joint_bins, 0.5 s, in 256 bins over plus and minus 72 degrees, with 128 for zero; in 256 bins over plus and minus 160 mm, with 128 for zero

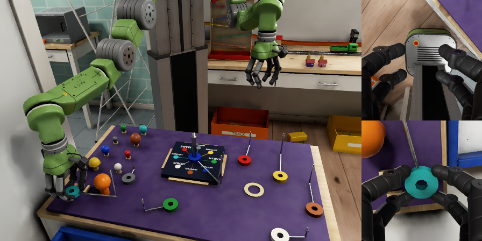R joints 52 32 13 44 146 107 143, 413 -626 846, 0 -1 -100, 66 -75 1, 23, tips 19 -19 146, 18 19 146, -18 18 146, -18 -19 146. L joints -21 -45 87 70 121 147 -129, 379 83 987, 0 0 -100, 0 -100 0, 38, tips 18 27 147, 18 -27 147, -18 -27 147, -18 27 147. Torso joints 790. Base. Camera 1082 -593 1408, -77 37 -52, 47 88 -6

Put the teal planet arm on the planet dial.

118 92 168 150 104 170 39 15 128 128 128 128 128 128 128 128 128 128 128 128 128 128 128 128 128 128 128 79 128 128 128 128 128 128 128 128 128 128 128 128 128 128 128 128
